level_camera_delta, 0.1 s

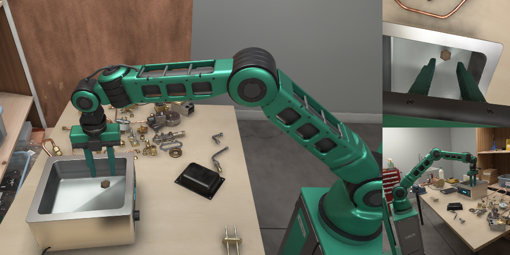R -242 692 653, 0 100 0, 99 0 15, 45. Camera 830, 3 62 79, 100 -4 0

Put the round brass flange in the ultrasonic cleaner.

R517456519500499500524
